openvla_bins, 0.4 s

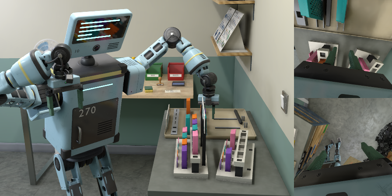R -304 40 1387, 2 96 28, -77 20 -61, 110. L 339 101 2025, 4 96 29, 98 2 -21, 38. Base. Camera 833, -3 -96 -28

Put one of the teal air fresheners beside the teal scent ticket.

128 128 128 128 128 128 255 83 118 186 127 120 125 89 128 128 128
